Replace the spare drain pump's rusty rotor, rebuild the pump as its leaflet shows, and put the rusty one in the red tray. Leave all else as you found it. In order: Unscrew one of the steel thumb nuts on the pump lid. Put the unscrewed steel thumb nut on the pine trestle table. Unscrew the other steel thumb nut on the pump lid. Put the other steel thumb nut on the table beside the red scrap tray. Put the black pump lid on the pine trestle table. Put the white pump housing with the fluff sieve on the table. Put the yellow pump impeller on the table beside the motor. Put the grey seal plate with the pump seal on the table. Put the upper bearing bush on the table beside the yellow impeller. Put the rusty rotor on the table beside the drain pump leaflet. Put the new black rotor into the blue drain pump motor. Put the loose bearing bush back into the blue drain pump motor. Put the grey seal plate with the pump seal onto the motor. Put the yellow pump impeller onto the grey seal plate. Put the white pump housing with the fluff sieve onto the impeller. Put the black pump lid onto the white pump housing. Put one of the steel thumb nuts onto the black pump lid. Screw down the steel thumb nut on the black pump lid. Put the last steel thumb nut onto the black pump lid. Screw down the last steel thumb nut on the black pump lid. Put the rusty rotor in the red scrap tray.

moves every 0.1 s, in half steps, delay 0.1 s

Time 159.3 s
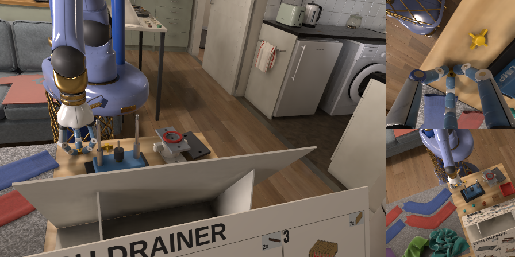C531 R436616402500600501544501410012t500488646i513507646m487507646e429482441

R501466498
R503436497
R509412496
R517396492
R527392485
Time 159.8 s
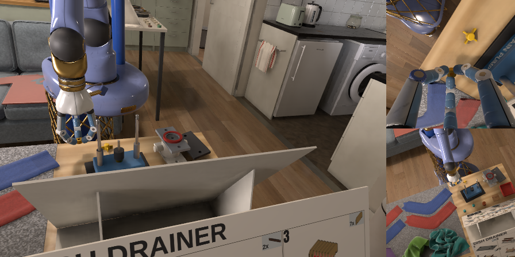C531 R437601401500600501544500410012t500488646i513507646m487507646e427475455

R540396480
R551404473502498500500
R568414465
R579430460500498500500
R586452456500498500500
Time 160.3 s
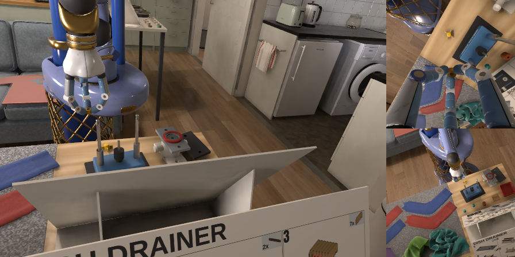C531 R451575394500600501544501410012t500488646i513507646m487507646e430473461

R585474459
R566494467500498500500
R540506480500498498500
R518506491
hold
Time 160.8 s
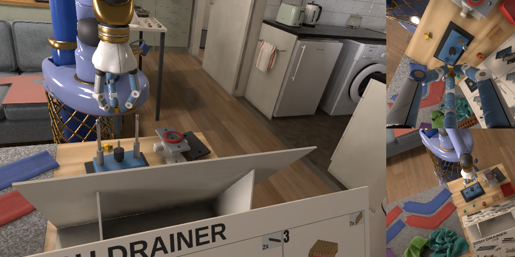C531 R467571386500600501546501411012t500488646i513507646m487507646e435476453

hold
hold
R499510502
R497522503498500500500
R498540500e497506486
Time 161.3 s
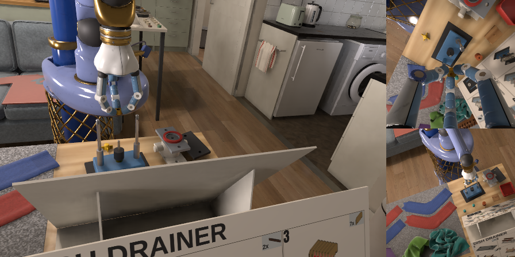C531 R467573387501600501546501411012t500488646i513507646m487507646e435476453

R499556502
R498564500
R500562500
R500550500
R500536500
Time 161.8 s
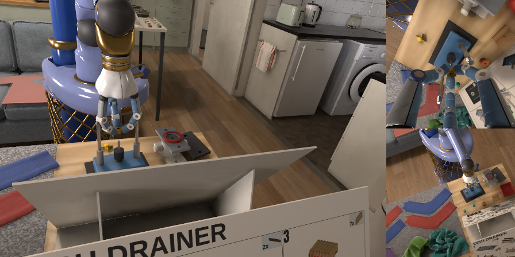C531 R467588387500600501546500411012t500488646i513507646m487507646e436480446

R500522500i491495495m511495494
R500516502
R500508500
hold
hold
